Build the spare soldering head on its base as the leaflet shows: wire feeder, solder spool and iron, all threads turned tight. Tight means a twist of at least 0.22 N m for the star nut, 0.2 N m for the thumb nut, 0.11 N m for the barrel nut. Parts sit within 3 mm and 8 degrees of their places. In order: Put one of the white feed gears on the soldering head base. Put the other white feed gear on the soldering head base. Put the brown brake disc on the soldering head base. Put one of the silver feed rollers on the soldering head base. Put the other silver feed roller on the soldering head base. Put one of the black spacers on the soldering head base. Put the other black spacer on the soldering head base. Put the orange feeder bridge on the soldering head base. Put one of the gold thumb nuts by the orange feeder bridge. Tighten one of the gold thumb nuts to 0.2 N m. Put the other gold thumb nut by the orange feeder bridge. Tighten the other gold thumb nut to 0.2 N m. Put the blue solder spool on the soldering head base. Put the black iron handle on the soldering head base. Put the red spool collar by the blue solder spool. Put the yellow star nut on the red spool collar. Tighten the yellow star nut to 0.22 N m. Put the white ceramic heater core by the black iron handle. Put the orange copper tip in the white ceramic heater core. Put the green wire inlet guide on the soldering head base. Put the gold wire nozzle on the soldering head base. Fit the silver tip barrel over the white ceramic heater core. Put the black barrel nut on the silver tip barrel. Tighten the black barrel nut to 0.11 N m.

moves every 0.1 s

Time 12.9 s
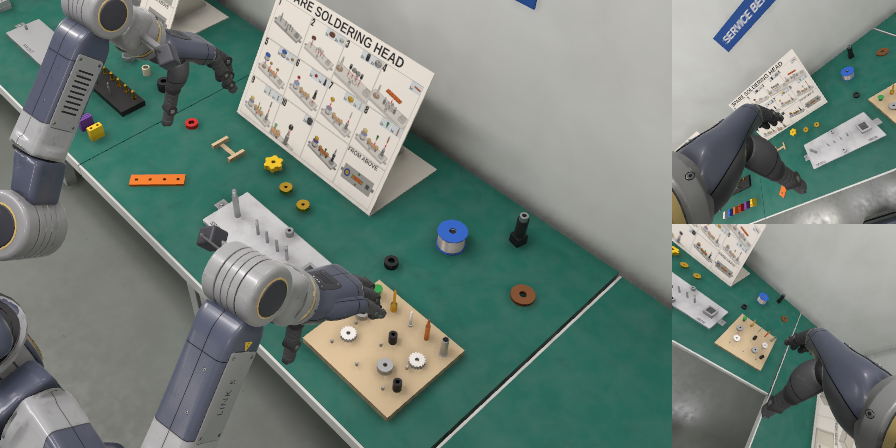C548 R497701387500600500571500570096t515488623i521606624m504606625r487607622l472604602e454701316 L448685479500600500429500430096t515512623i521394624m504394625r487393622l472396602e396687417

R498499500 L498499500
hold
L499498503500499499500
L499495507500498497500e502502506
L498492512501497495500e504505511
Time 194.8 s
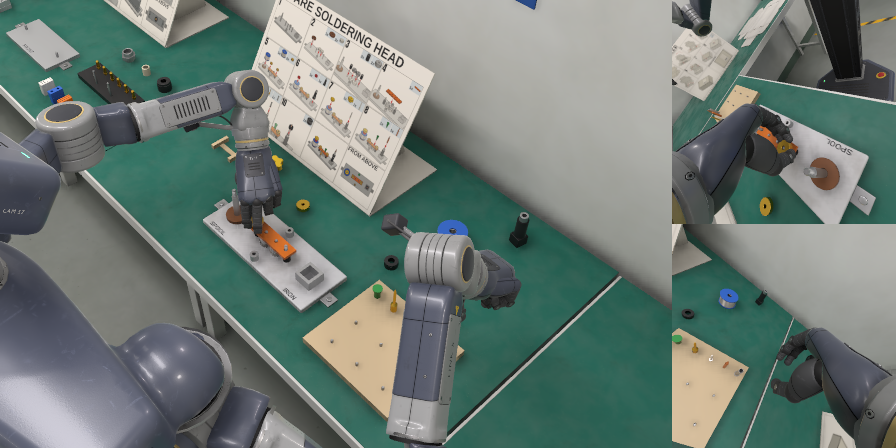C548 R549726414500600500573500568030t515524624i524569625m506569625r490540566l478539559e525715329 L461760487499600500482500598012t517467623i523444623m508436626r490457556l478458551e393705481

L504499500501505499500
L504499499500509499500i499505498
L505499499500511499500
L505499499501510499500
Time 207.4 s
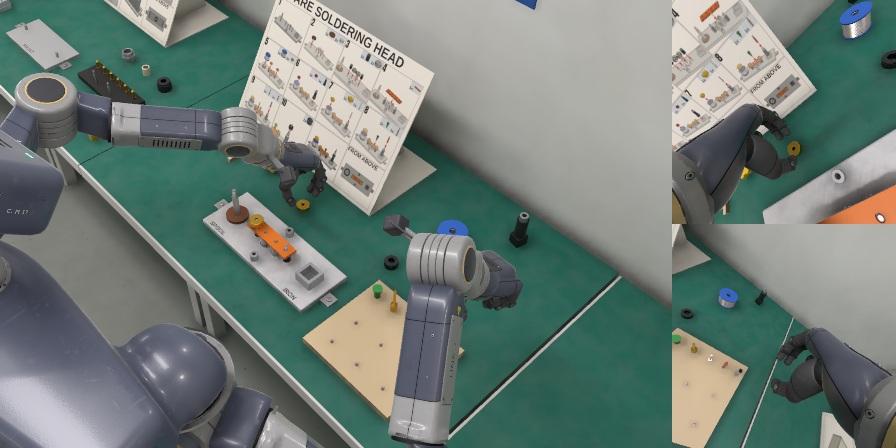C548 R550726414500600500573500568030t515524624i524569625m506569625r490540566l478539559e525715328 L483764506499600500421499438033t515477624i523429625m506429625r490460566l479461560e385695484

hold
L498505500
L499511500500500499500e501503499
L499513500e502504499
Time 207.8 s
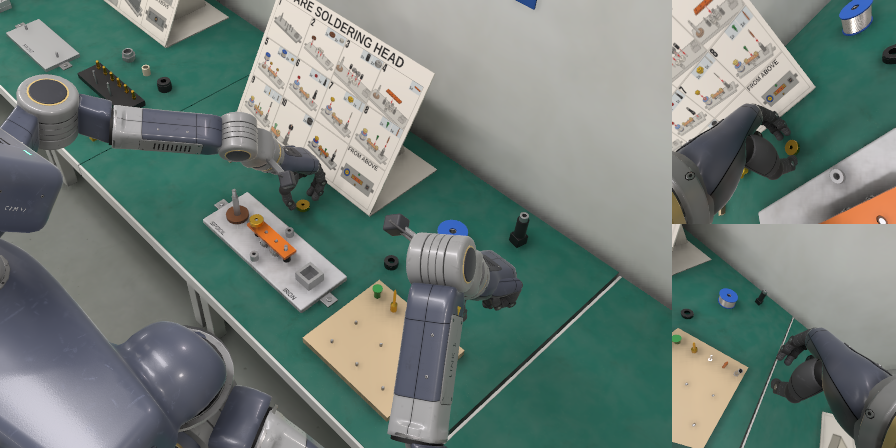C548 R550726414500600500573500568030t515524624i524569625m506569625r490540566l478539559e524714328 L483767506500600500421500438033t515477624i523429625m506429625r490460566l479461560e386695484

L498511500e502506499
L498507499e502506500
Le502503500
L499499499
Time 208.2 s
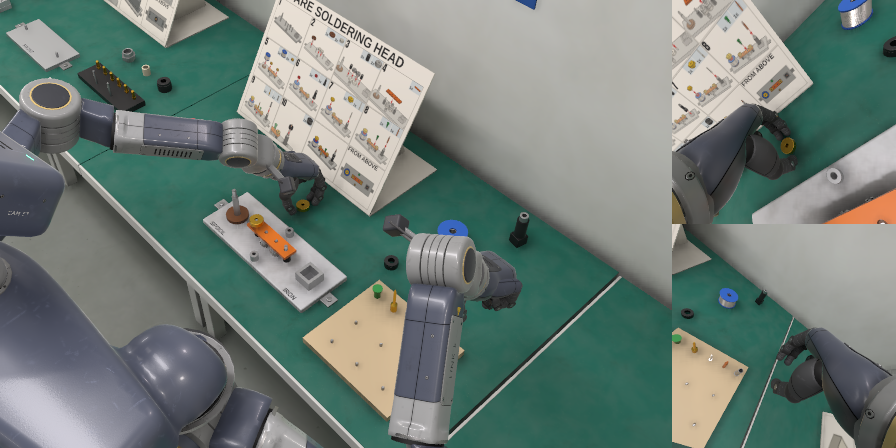C548 R550726414500600500573500568030t515524624i524569625m506569625r490540566l478539559e525715329 L483770506500600500421500438033t515477624i523429625m506429625r490460566l479461560e386697484

hold
Lt500497500i500503500m500504500
Lt500496500i500504500m500505500
Lm500505500
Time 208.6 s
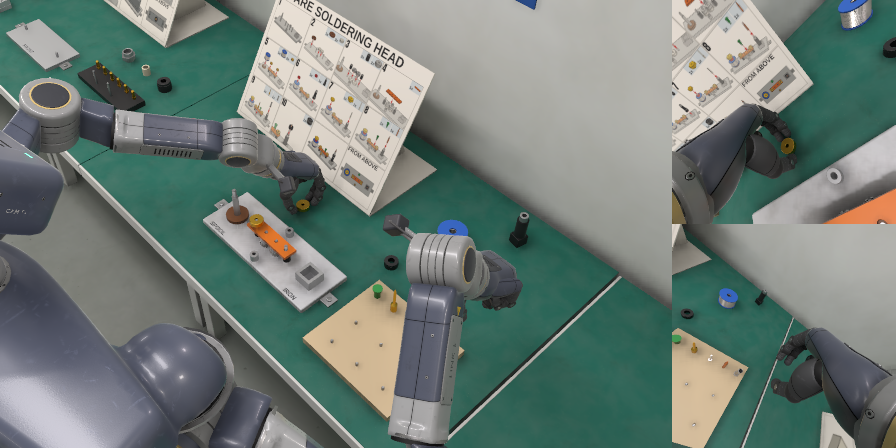C548 R550726414500600500573500568030t515524624i524569625m506569625r490540566l478539559e525715328 L483770506500600500421500438027t515474624i523432625m506433625r490460566l479461560e386697484

Lt500497500i500504500m500505500
Lt500497500i500504500m500505500
Lt499497500i500504500m500505500
Lt499499500i500504500m500505500
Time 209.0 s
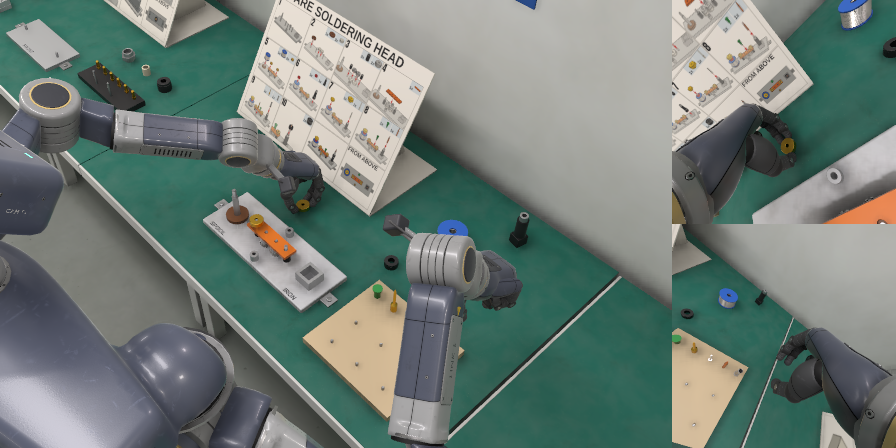C548 R550726414500600500573500568030t515524624i524569625m506569625r490540566l478539559e525715328 L483770506500600500421500438021t515472624i523435625m506437626r490460566l479461560e386697484

Lt500498500i500501500m500501500
Lt501492498i500502499m500503498r500500498l500499498
Lt501486496i499504498m500505497r500500497l501500497
Lt501485496i499505498m500506497l501499497
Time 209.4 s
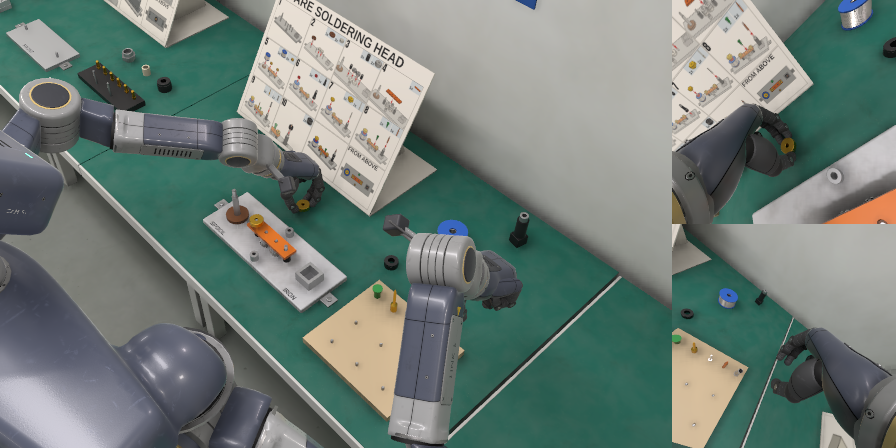C548 R550726414500600500573500568030t515524624i524569625m506569625r490540566l478539559e525715328 L483770506500600500421500438018t515471624i523436625m506438625r490460564l479461558e386697484

Li499507498m500507497r500500497l501499497
Lr500500497
Ll500500498
Lr500500497l500500498
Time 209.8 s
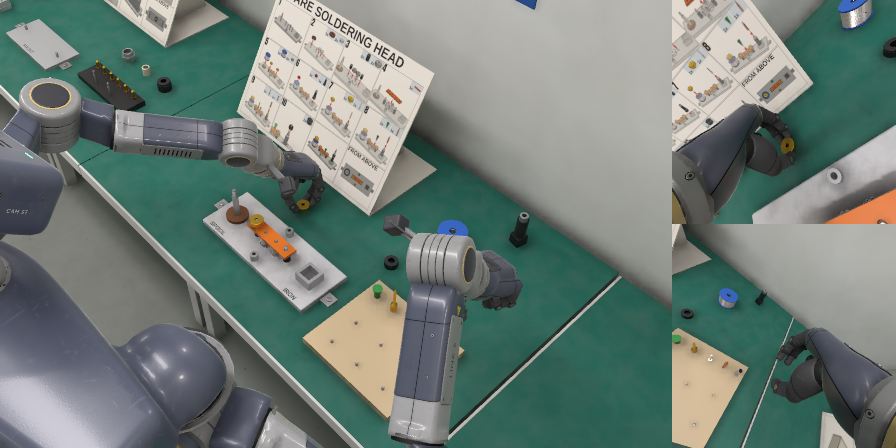C548 R550726414500600500573500568030t515524624i524569625m506569625r490540566l478539559e525715328 L483770506500600500421500438018t515470624i524436625m506438625r490460561l479460555e386697484

L499498500
L499492499500499500500r500499497l500499498
L498486497500497500500
L497485493501490500500
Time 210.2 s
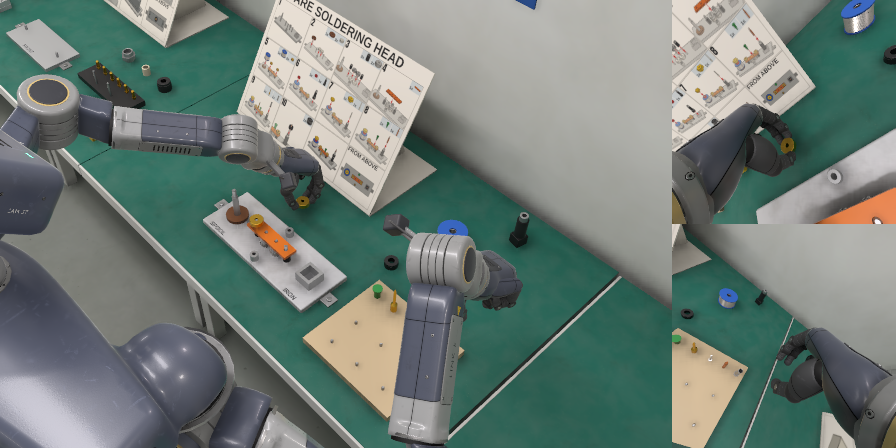C548 R550726414500600500573500568030t515524624i524569625m506569625r490540566l478539559e525715328 L483766505500600500424500435018t515470624i524436625m506438625r490459558l479459553e386695484

L497485489500483500500t501487496r500499498l500499498
L497487484500477500500e514487496
L496488481500473500500e519488494
L496490480500472500500r499499499e523492492
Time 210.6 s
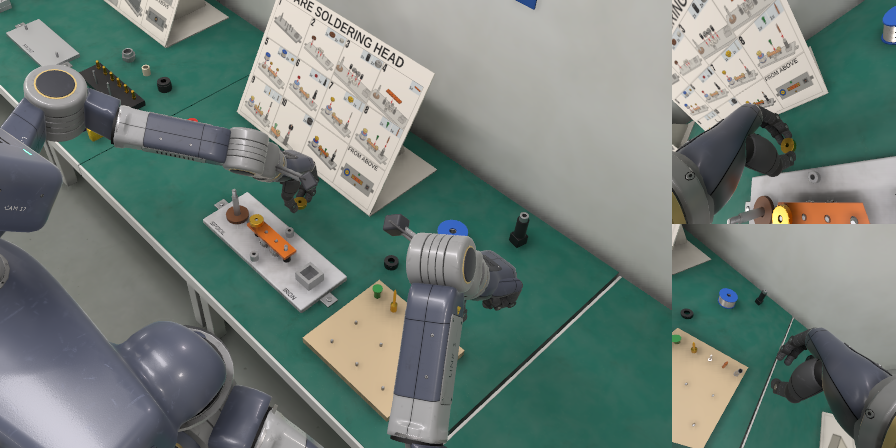C548 R550726414500600500573500568030t515524624i524569625m506569625r490540566l478539559e524714328 L482761498500600500453500412018t516470624i524436625m506438625r490458556l478458551e391690482

L495492481500471501500e525494490
L495493481500471501500e528496488
L495493481500471501500e528499487
L495493481500471500500e528502486
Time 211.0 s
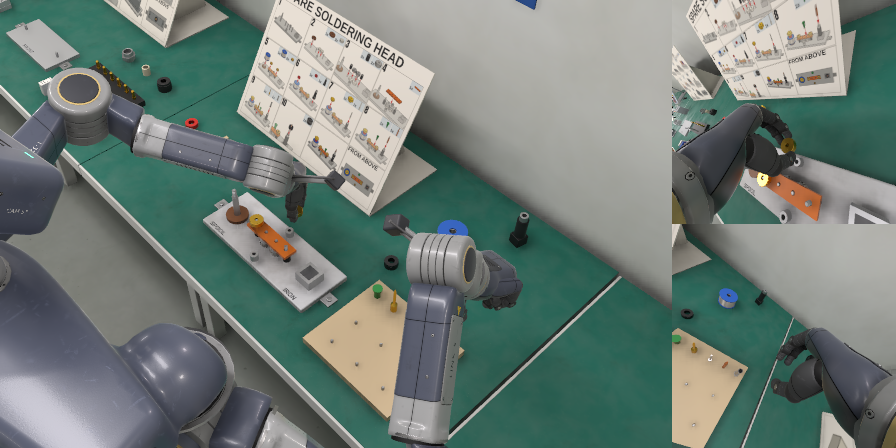C548 R550726414500600500573500568030t515524624i524569625m506569625r490540566l478539559e525714328 L480757490500600501495501400018t516470624i524436625m506438625r490458556l478458551e402688478

L495494480500471500500e526501485
L496495480499471501500
L496494481499472501500
L495495480500472501500
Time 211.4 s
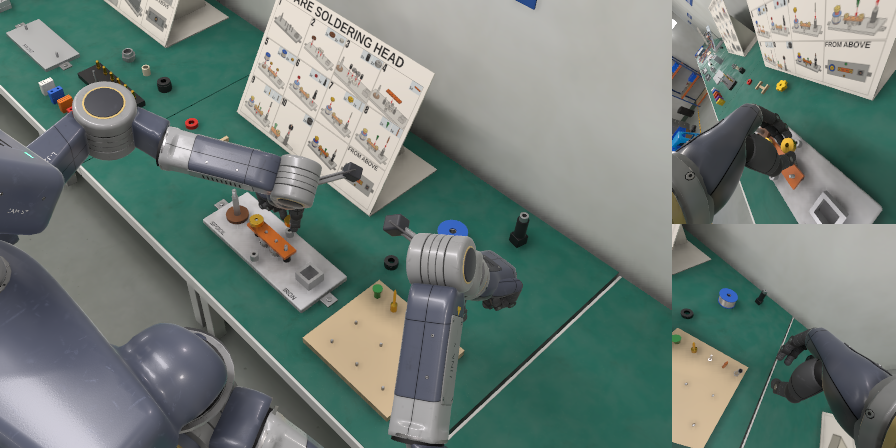C548 R550726414500600500573500568030t515524624i524569625m506569625r490540566l478539559e525714328 L479755481500600500539500408018t516470624i524436625m506438625r490458556l478458551e413689471

L495495481500472500500
L495496481500472500500e519505483
L495497482500473500500e519503483
L497500486500479500500e513507487
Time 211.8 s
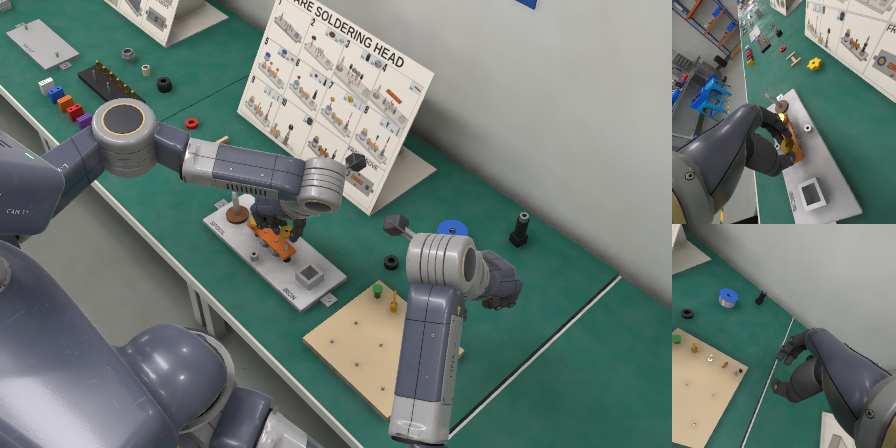C548 R550726414500600500573500568030t515524624i524569625m506569625r490540566l478539559e525715329 L478754473500600501573500432018t516470624i524436625m506438625r490458556l478458551e421691464

L497503491499486500500e510509491
L497503495499493500500e505504496
hold
hold
hold
